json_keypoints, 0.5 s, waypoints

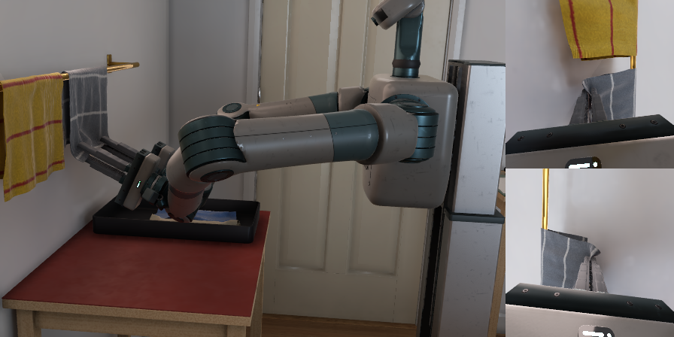R 786 48 263, 91 0 42, 42 0 -91, 3. L 783 201 273, 91 0 42, -42 0 91, 9. Base. Camera 275 1408 539, 10 -97 -23, -99 -11 3
{"right": {"points": [677.7, 48.1, 211.9, 781.6, 47.8, 273.2, 791.4, 47.8, 252.2]}, "left": {"points": [674.0, 201.0, 222.7, 776.8, 200.9, 286.3, 788.9, 200.9, 260.2]}, "base": [0.0, 0.0, 0.000]}

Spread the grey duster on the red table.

{"right": {"points": [677.3, 48.6, 211.2, 781.6, 48.2, 271.5, 790.4, 48.2, 252.6]}, "left": {"points": [671.7, 201.2, 225.4, 771.2, 201.2, 295.9, 789.7, 201.2, 256.1]}, "base": [0.0, -0.1, 0.000]}
